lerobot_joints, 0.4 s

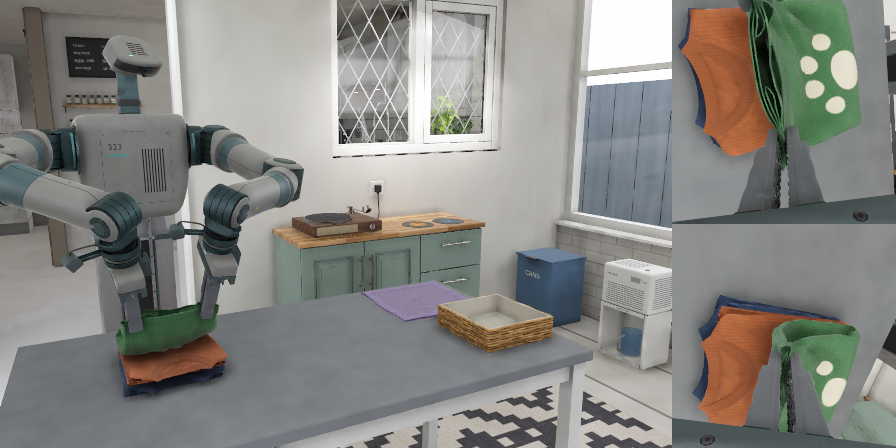R joints 90 18 -105 62 -62 90 -51, 649 -108 128, -41 11 -91, -91 -6 40, 7. L joints 79 10 -82 57 99 -101 -43, 648 36 128, -40 -10 -91, -91 4 40, 8. Torso joints 712. Base. Camera 1736 -236 517, -86 47 -19, 48 88 -1
{"right_j1.pos": 89.5, "right_j2.pos": 17.6, "right_j3.pos": -104.9, "right_j4.pos": 61.8, "right_j5.pos": -62.2, "right_j6.pos": 89.9, "right_j7.pos": -51.2, "right_grip.pos": 6, "left_j1.pos": 79.4, "left_j2.pos": 10.2, "left_j3.pos": -82.3, "left_j4.pos": 57.3, "left_j5.pos": 99.4, "left_j6.pos": -101.0, "left_j7.pos": -42.7, "left_grip.pos": 6, "t1.pos": 711.9, "forward.pos": 0.0, "left.pos": 0.0, "turn_left.pos": 0.0}

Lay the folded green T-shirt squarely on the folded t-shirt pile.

{"right_j1.pos": 85.7, "right_j2.pos": 12.3, "right_j3.pos": -105.3, "right_j4.pos": 48.8, "right_j5.pos": -62.6, "right_j6.pos": 92.9, "right_j7.pos": -58.2, "right_grip.pos": 4, "left_j1.pos": 77.8, "left_j2.pos": 4.8, "left_j3.pos": -83.1, "left_j4.pos": 43.2, "left_j5.pos": 97.9, "left_j6.pos": -101.5, "left_j7.pos": -51.6, "left_grip.pos": 4, "t1.pos": 711.9, "forward.pos": 0.0, "left.pos": 0.1, "turn_left.pos": 0.0}
